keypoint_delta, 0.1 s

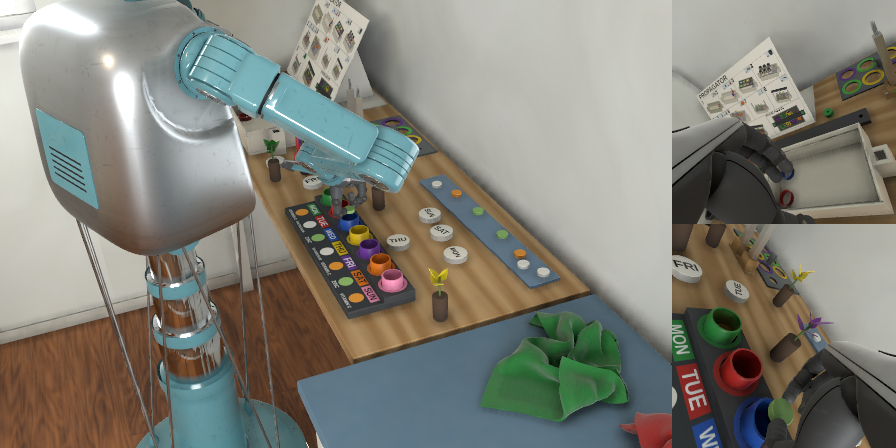R -41 924 1561, -1 100 0, 65 0 76, 10, tips 17 29 106, 18 63 108, 6 44 69. L -352 739 2036, 0 100 0, -66 0 -75, 47, tips 15 -16 125, 21 -78 126, 4 -78 126. Base. Camera 983, -4 52 85, 100 8 0

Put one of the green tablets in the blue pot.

R500507500503500503497500497t500500499i500497499m500500501 L500500500503500503497500497t500501500i500500500m500500500 B500500500
